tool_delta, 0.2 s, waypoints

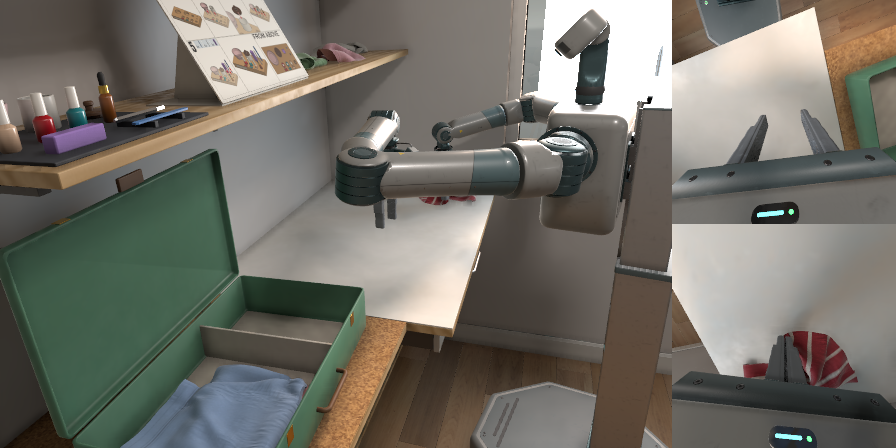R 385 699 1935, 6 100 7, -75 0 67, 2. L 102 529 1313, 0 100 -1, -53 -1 -85, 61. Base. Camera 738, -2 38 93, 100 7 0

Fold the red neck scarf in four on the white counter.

R503500499500500503498 L500500500
